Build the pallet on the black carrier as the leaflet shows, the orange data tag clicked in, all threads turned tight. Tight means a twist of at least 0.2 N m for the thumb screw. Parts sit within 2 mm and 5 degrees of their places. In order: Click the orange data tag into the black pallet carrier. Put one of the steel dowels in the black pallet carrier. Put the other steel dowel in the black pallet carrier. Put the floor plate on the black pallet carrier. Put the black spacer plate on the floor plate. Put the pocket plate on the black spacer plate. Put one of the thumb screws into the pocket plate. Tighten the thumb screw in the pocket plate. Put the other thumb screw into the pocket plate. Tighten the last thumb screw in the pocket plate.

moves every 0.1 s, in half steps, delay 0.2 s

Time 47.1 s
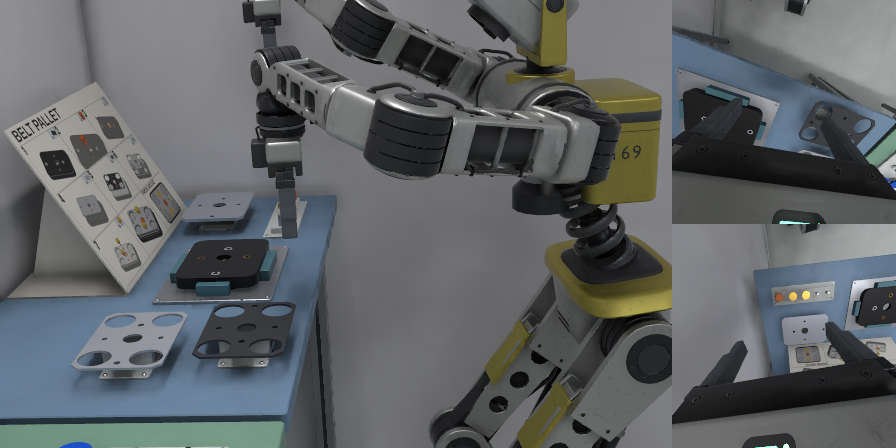C518 R468561668500600500506500400110e509538618 L478599554500600500506500400110e516556494

hold
B500500502
B500500508
B500500515
B500500523
R499500499 B500500531
L501500499 B500500539
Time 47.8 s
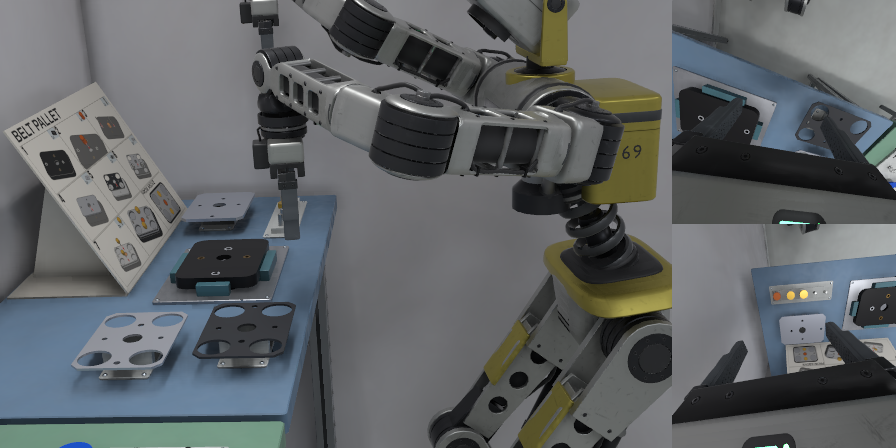C518 R466561665500600500508500400110e508538616 L479599551500600500508500400110e519556492

B500500546
B500500552
B500500557
R500500497 B500500563
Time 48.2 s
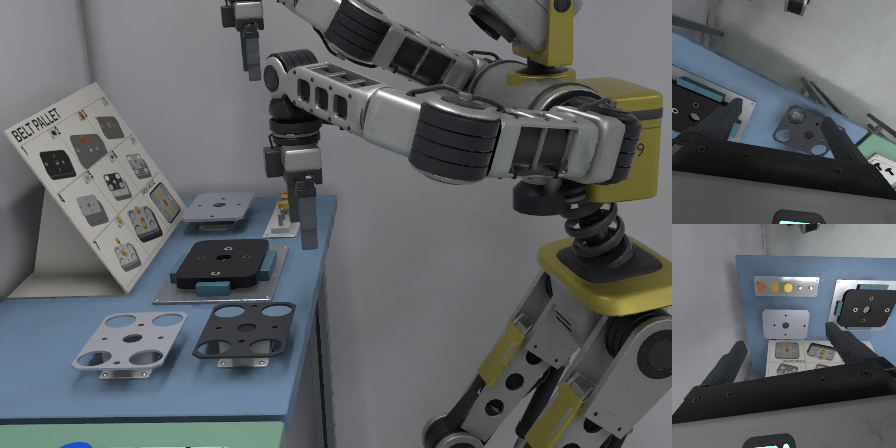C518 R457561649500600500521500402110e506538605 L485599538500600500521500402110e535556483

L501500499 B500500568
B500500572
B500500576
L500500500 B500500579
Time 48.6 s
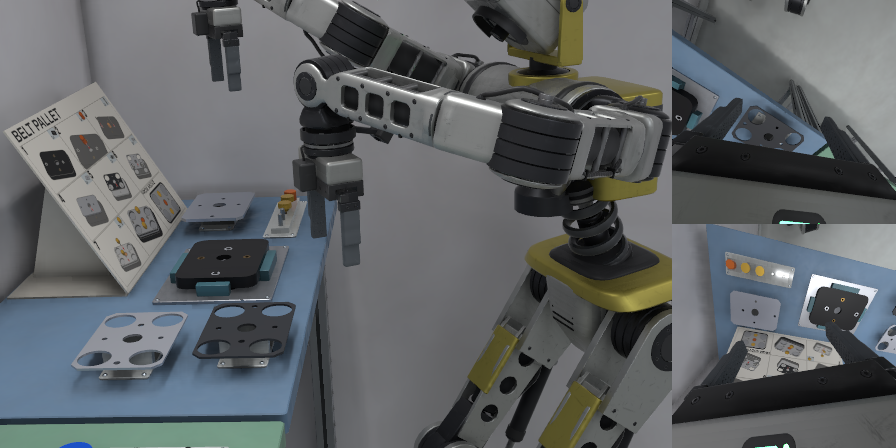C518 R449561623500600500539500408110e505538588 L498599519500600500540500408110e558556475

B500500581
B500500583
B500500584
B500500584
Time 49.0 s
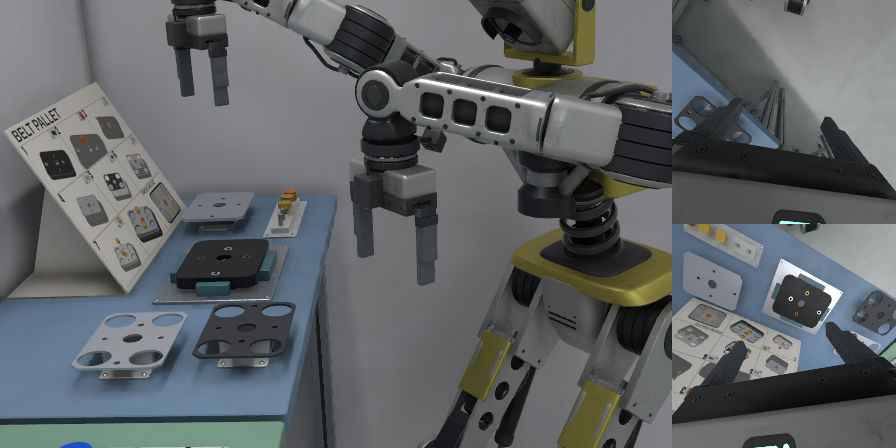C518 R445561589500600500560500420110e508538569 L518599500500600500560500420110e587556472

B500500583
B500500581
B500500579
B500500577
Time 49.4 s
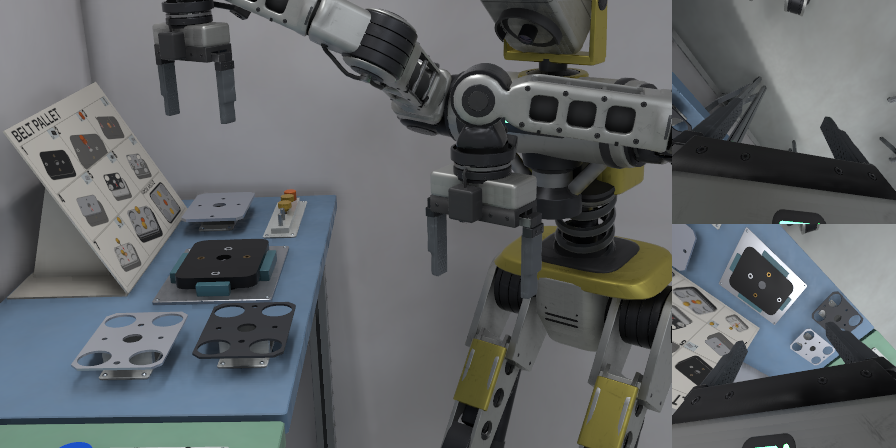C518 R450561554500600500578500438110e516538550 L543599486500600500578500438110e617556476

B500500573
B500500568
B500500563
B500500559
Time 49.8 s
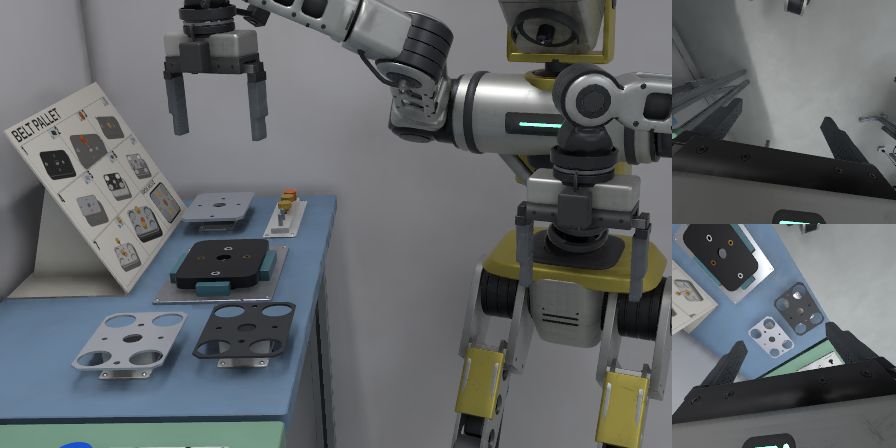C518 R463561525500600500590500457110e527538536 L568599479500600500590500457110e642556486

B500500553
R499500501 B500500546
B500500539
L497500500 B500500532
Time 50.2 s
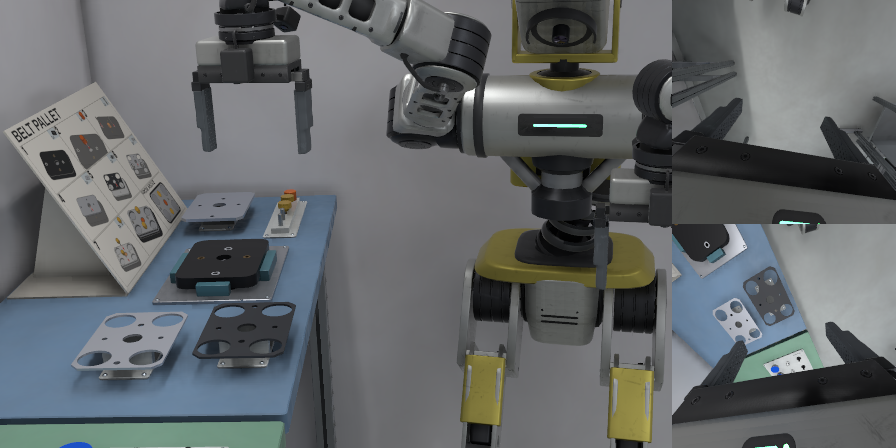C518 R476561505500600500596500473110e537538528 L587599478500600500596500473110e658556496

B500500524
R499500501 B500500516
L499500499 B500500509
R499500501 B503500503
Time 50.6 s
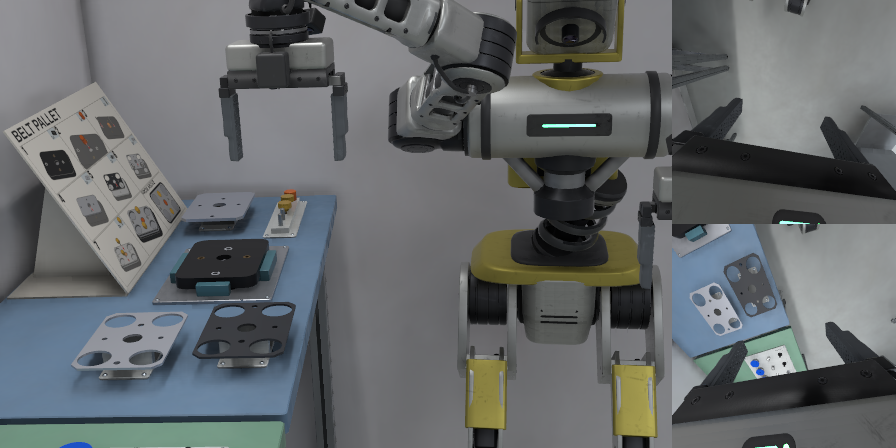C518 R484561496500600500598500482110e542538524 L597599479500600500598500482110e665556502

B513500500
B526500499
B540500500
B550500500
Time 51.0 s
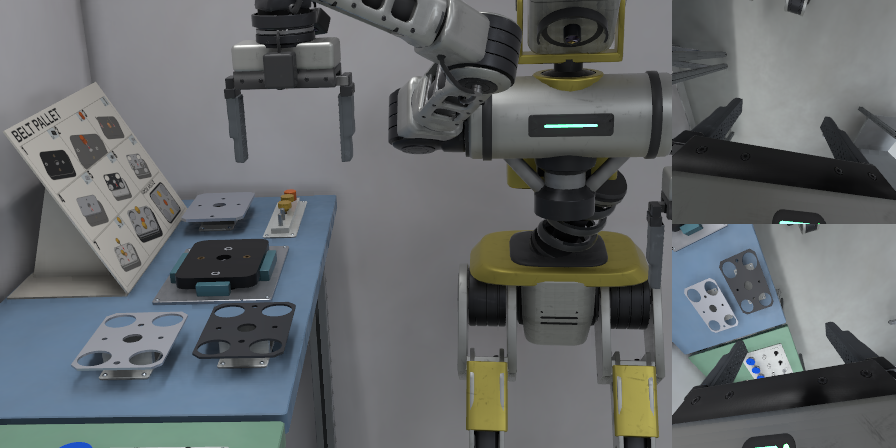C518 R484561492500600500598500483110e541538519 L597599476500600500599500483110e664556497

B558500500
B562500500
B562500500
L500500500 B558500500
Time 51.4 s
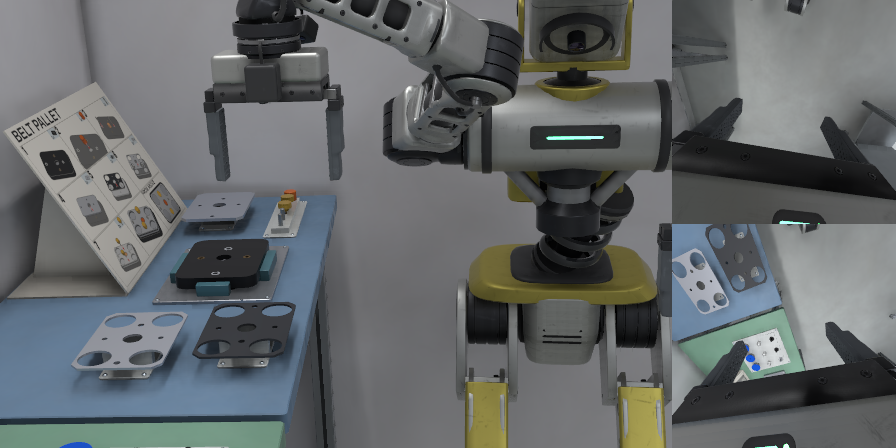C518 R480561470500600500598500483110e537538495 L593599454500600500599500483110e660556474

B551500500
B542500500
B531500499
B517500499
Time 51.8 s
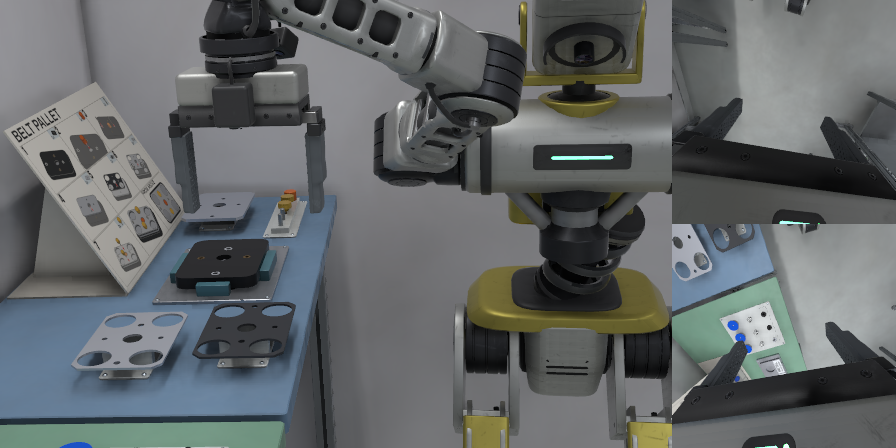C518 R476561445500600500598500483110e533538473 L589599429500600500599500483110e656556451

B505500498
B499500491
B499500480
B500500467
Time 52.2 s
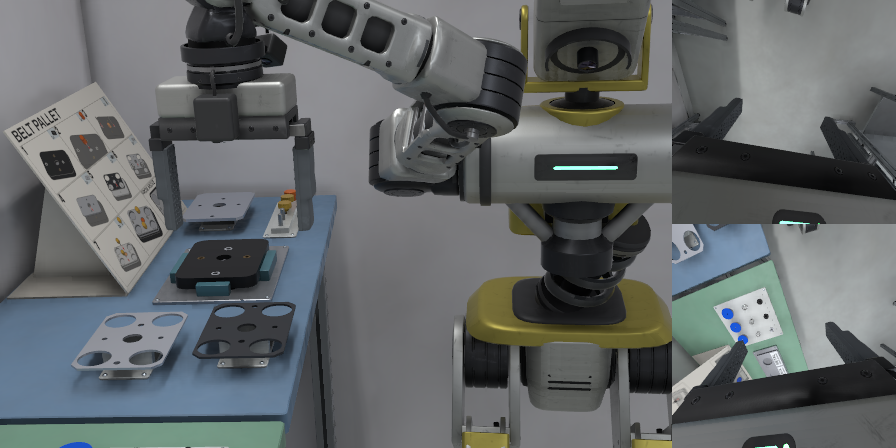C518 R474561440500600500598500482110e532538469 L588599423500600500598500482110e654556446

R497500500 B500500456
L497500500 B500500447
B501500439
R499502501 B501500432
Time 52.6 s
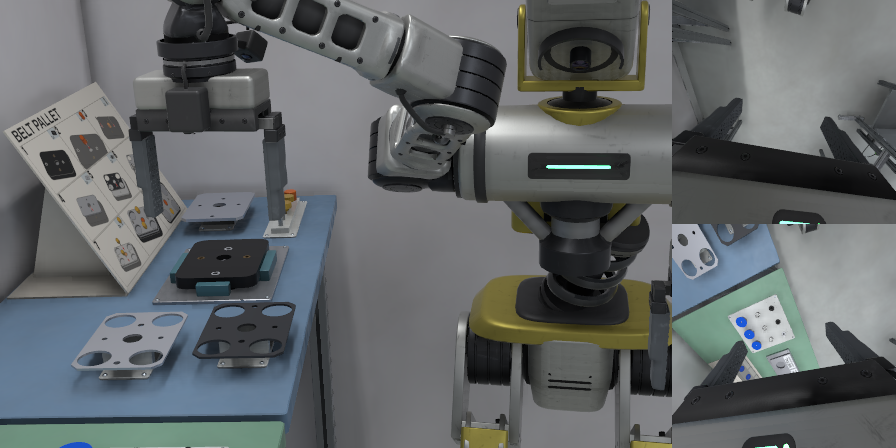C518 R464561452500600500596500472110e524538475 L575599423500600500596500472110e642556437

B500500427
L499500501 B500500424
B500500422
B500500422
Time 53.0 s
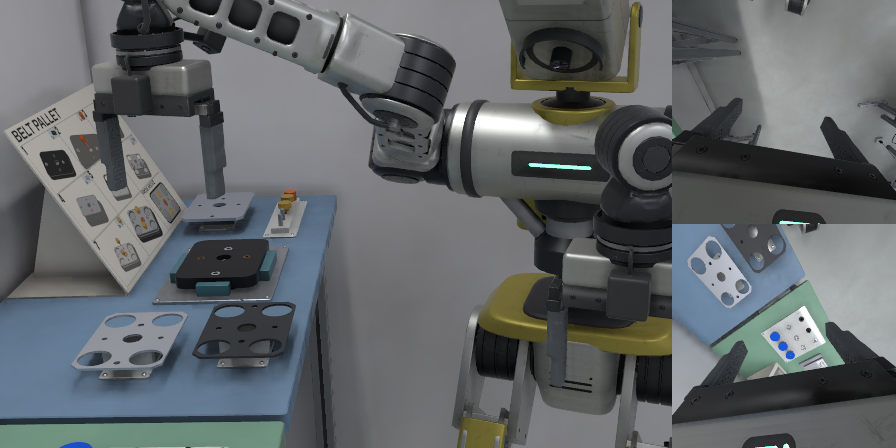C518 R449561477500600500588500452110e511538487 L551599425500600500588500452110e619556425

B500500424
B500500427
B500500433
B500500441
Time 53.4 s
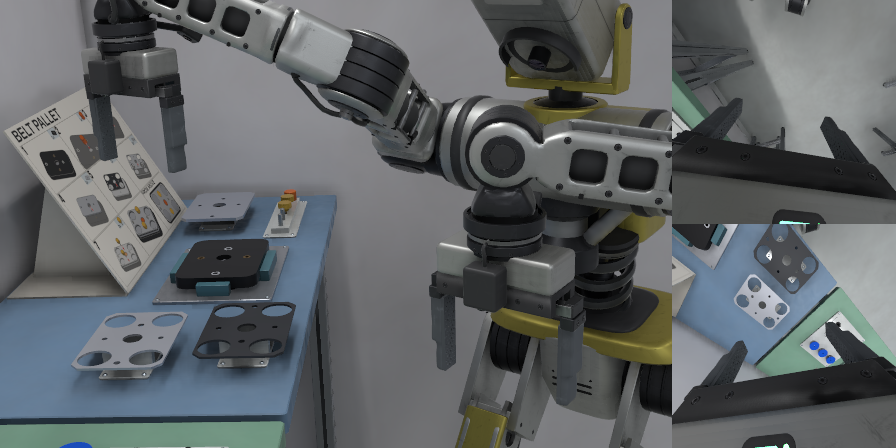C518 R439561508500600500574500433110e502538503 L526599434500600500575500433110e592556418

B500500449
R501498499 B500500458
L501500499 B500500469
R500500497 B500500481
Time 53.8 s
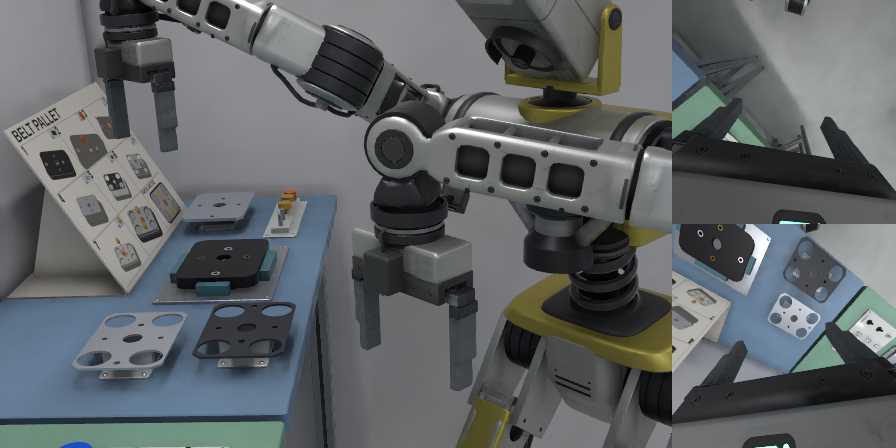C518 R436561530500600500563500422110e498538513 L511599443500600500563500423110e577556417

hold
R500500497 L501500499
hold
hold
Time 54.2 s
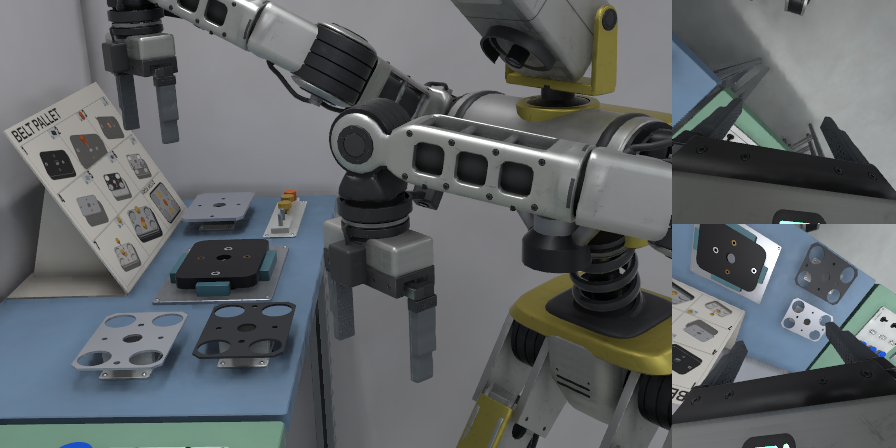C518 R436561538500600500558500419110e497538518 L505599447500600500558500419110e570556417

hold
hold
R499502504
R497504516504502498500
R493506532510502498500
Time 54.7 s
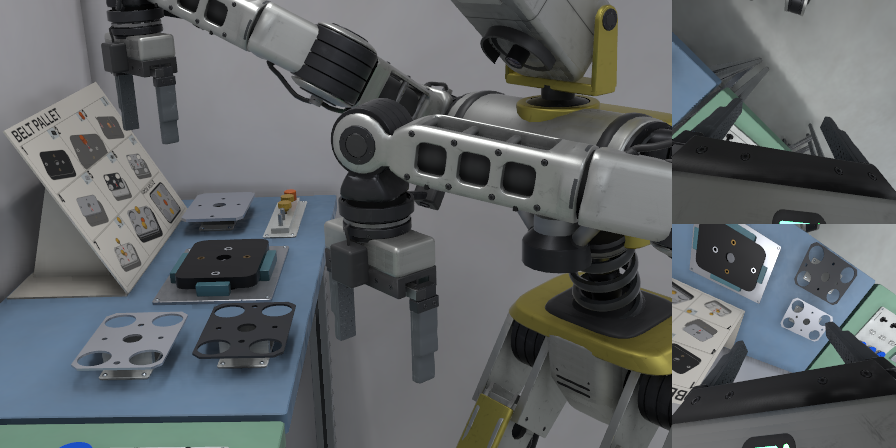C518 R436561538500600500558500419110e497538518 L505599447500600500558500419110e570556417

R491510546513502498500
R489514563517504496500
R490516580522506493500e465526512
R493514595529506491500e457534515
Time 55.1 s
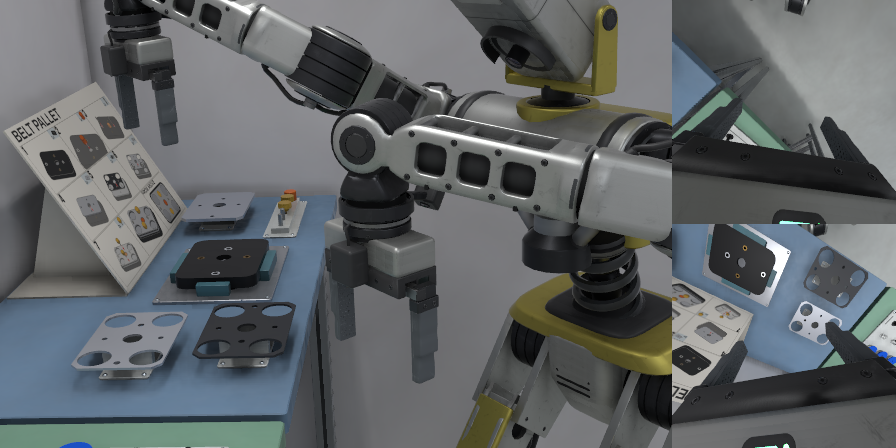C518 R434563546502600507557505418110e493540520 L505599447500600500558500419110e570556417

R499512609533506487500e454538518
R510508621537506482500e453540522
R519500632543508476500e451546528
R529488636548510470500e448554534
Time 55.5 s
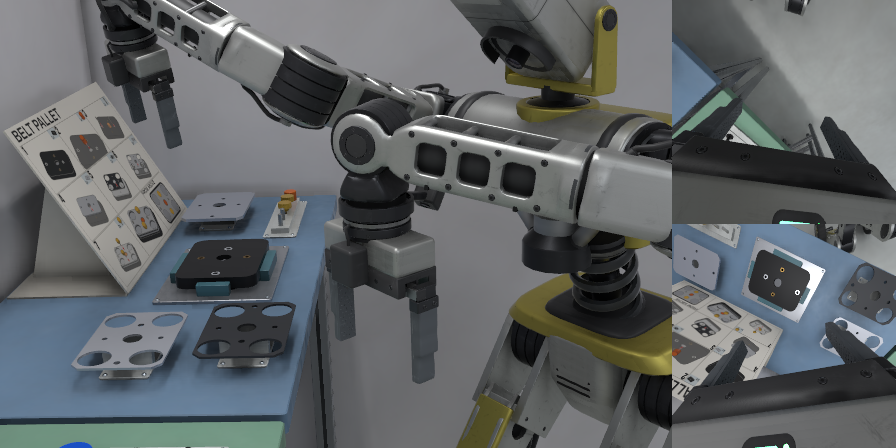C518 R433566567511595529554519418110e484548524 L505599447500600500558500419110e570556417

R543472635552512466500e446562540
R557454629553514459500e447568547
R567434614555518450500e453576552
R576414592556522443500e454576561
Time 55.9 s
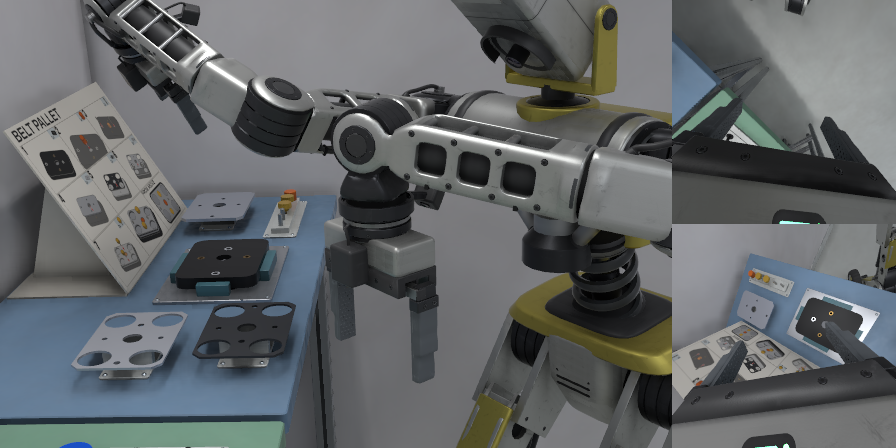C518 R441562596534575557554534423110e472560532 L505599447500600500558500419110e570556417

R577394561555528436500e461586570
R576378523556538432500e467586578
R565372478556548429500e475586588
R548374428553558429500e484584596
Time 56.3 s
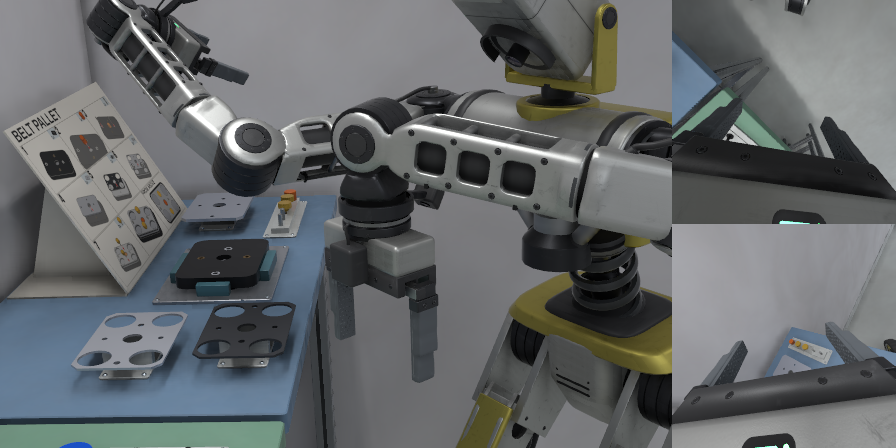C518 R457542613568525568557540428110e464578547 L505599447500600500558500419110e570556417

R526392381553568432500e493582604
R503422341553578440500e503574610
R489456326546584461500e506546613
R497478344535586491500e503506607
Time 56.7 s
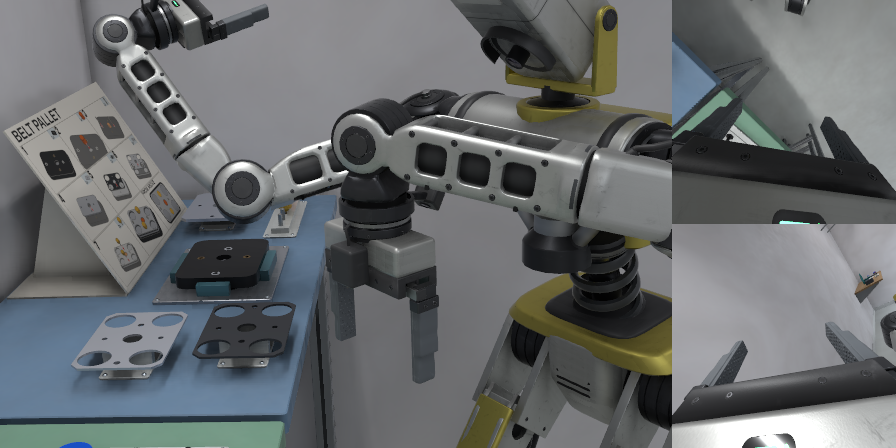C518 R466517595588463529544543421110e462594568 L505599447500600500558500419110e570556417

R507492372525584517500e500472605
R504508394519580533500e504456603
R489530410518576543500e511452601
R471550428520572550500e521452599
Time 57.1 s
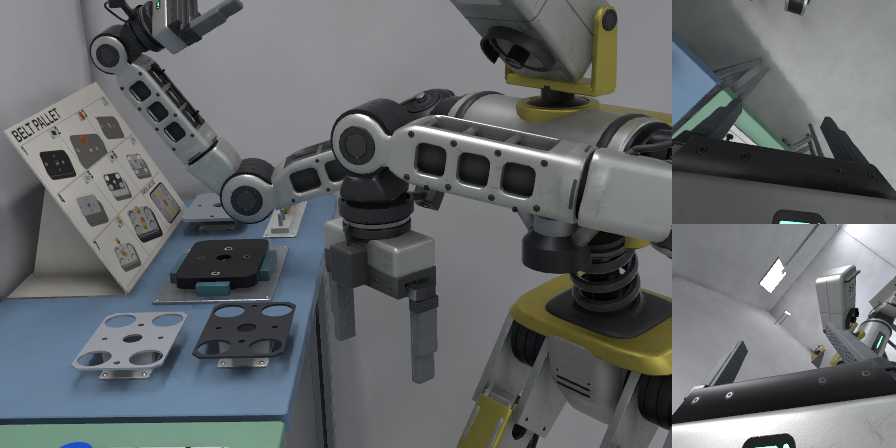C518 R466513563585461464494559420110e463591590 L505599447500600500558500419110e570556417

R452566449523568553500e528452595
R439580472527562557500e536452591
R431590500530556559500e543450590
R424596528534550558500e551452586
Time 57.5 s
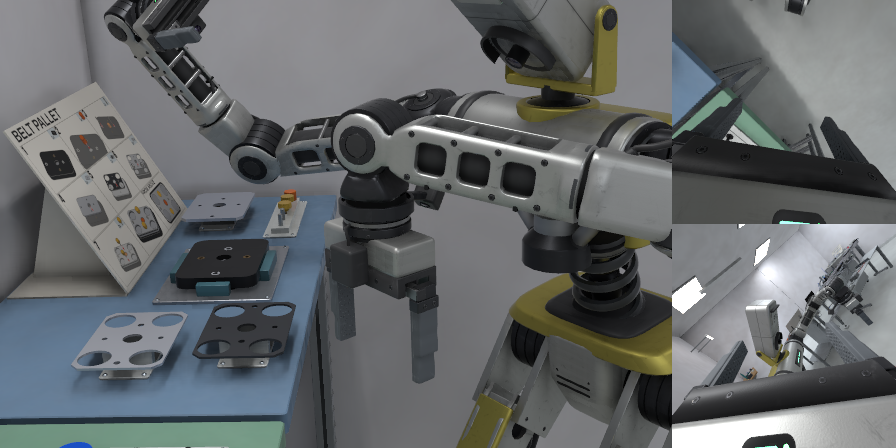C518 R458525549562498422436556448110e468580610 L505599447500600500558500419110e570556417

R422600557538544556500e557458580
R425602583544536553500e561462570
R434600607546530547500e566464564
R446596626549524541500e569464561
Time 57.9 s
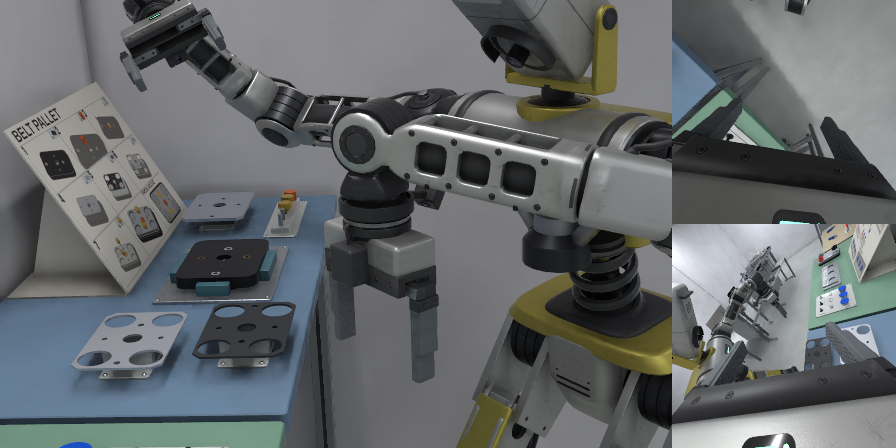C518 R442546557524540411405530488110e480571627 L505599447500600500558500419110e570556417

R464590642552520535500e574470555
R480582654551514527500e575476545
R496578660549510520500e577478540
R512574661549508514500e577482534
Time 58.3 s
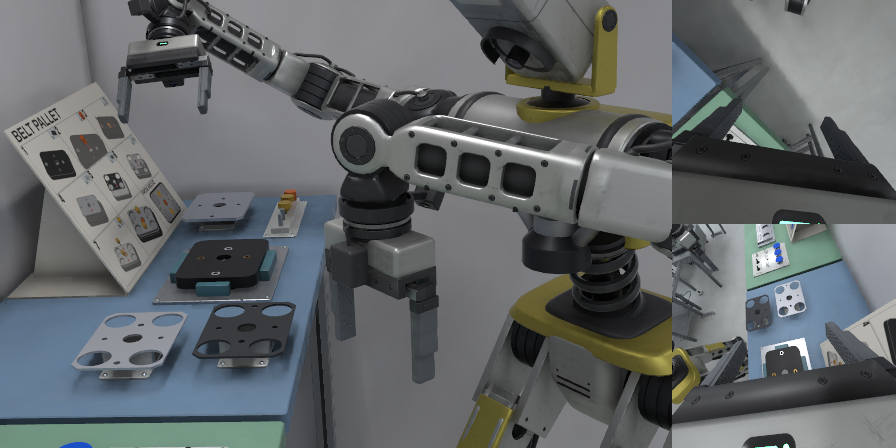C518 R432564581496569427401504509110e492566637 L505599447500600500558500419110e570556417

R528564657546506509500e574486529
R544558652543504503500e571488523
R555554643540502498500e568488518
R562548631535500494500e563492514
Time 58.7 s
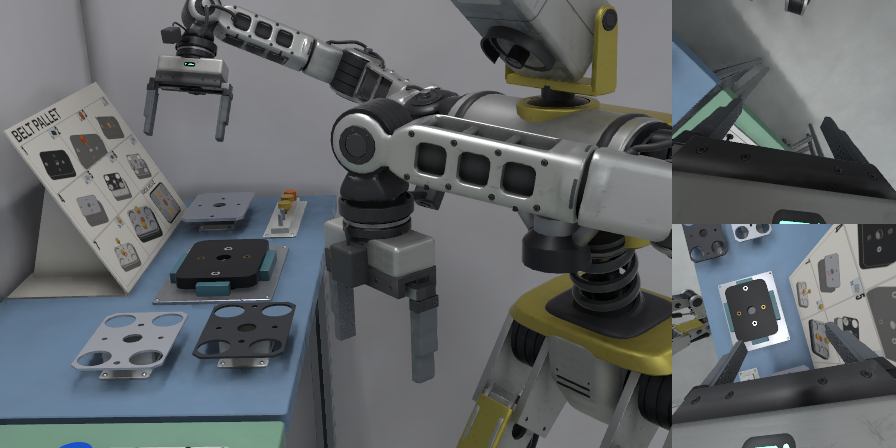C518 R434580616483588456402488514110e509562644 L505599447500600500558500419110e570556417

R567540620531498493500e559490510
R570536605528498490500e556494507
R570532592523500489500e550496504
R567528578518500489500e544496502
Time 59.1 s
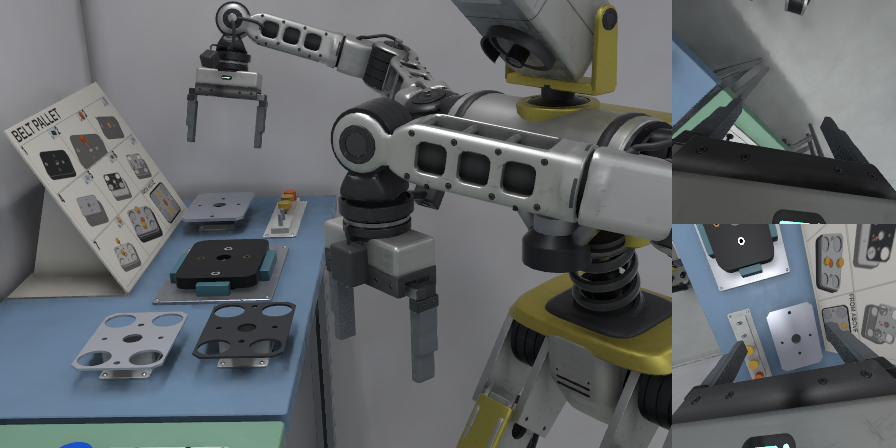C518 R449592648487598483401489511110e526560648 L505599447500600500558500419110e570556417

R563524567515498489500e537496501
R557518554512498489500e533498500
R548514543509498490500e528500498
R537512531507500493500
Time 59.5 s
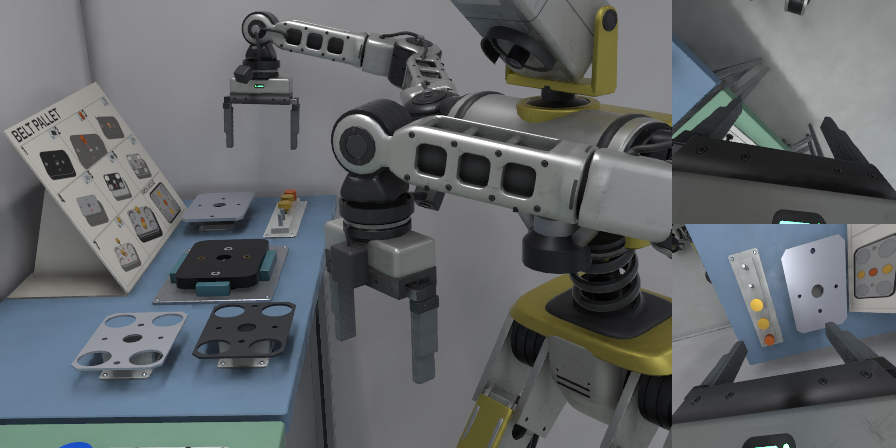C518 R464598664495600495400495509110e535559648 L505599447500600500558500419110e570556417

R525508520504500496500
R513504512
R506502505501500499500
hold
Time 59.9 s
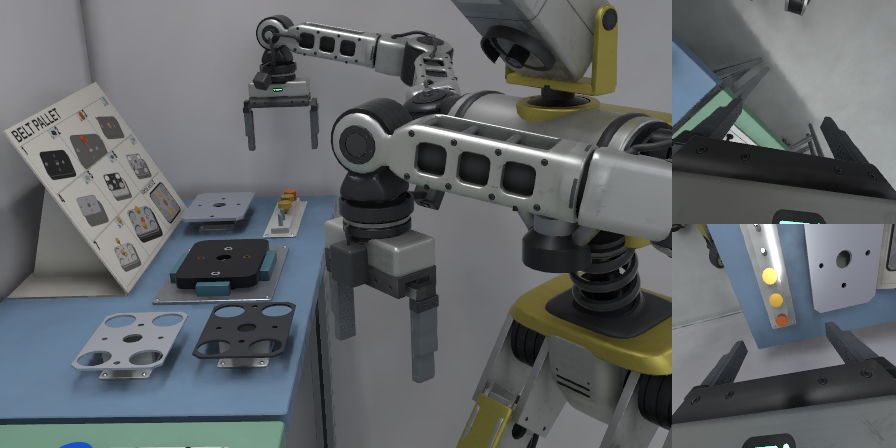C518 R471600670500600499400500508110e538559648 L505599447500600500558500419110e570556417

hold
hold
hold
R500520500500500500460
R500542500500500500460
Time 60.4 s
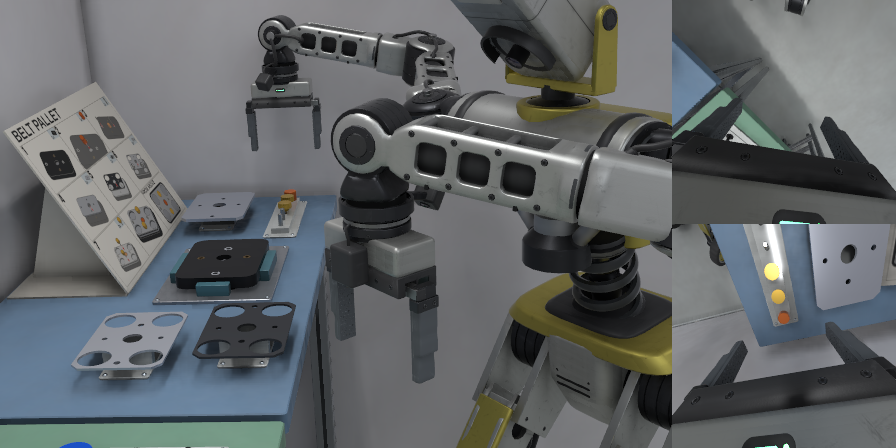C518 R471600671500600500400500508110e538559648 L505599447500600500558500419110e570556417

R500562503500500500460
R499572501500500500477
R500570500e506530503
R501560501
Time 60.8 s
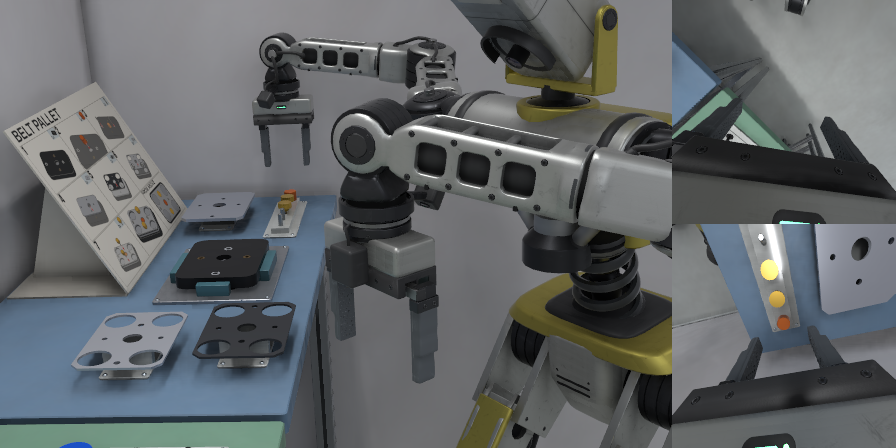C518 R471612671500600500400500508051e539563648 L505599447500600500558500419110e570556417

R500544500501500501500
R500528500
R500514500
R500504500500500500460
